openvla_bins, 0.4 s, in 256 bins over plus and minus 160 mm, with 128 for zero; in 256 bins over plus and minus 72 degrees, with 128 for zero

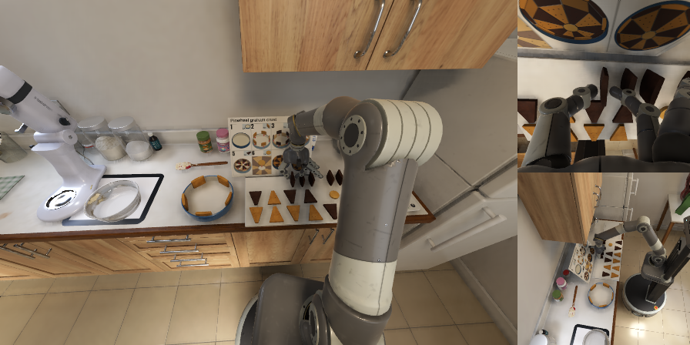R 167 13 844, 5 68 73, 100 -8 0, 20, tips 0 -23 176, 30 125 157, 0 21 178, -30 124 157. Base. Head 11 47. Camera 695, 0 -68 -73

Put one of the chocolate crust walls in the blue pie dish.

128 128 128 128 128 128 13 128 133 128 128 128 128 128 122 128 128 128 128 128 128 128 128 128
